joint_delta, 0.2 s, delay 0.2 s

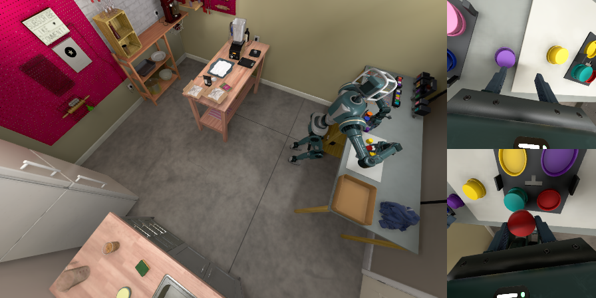R joints 72 71 -73 117 -73 86 -128, 353 -247 113, -19 35 -92, -16 -93 -32, 53. L joints 75 32 -81 115 74 -80 72, 401 28 88, 12 -27 -96, -19 -95 24, 59. Torso joints 400. Base. Camera -783 -1209 1476, -15 39 -91, 96 28 -4

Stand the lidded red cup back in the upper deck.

R517525488586356540554491 L539429465368563383450500 B500500500
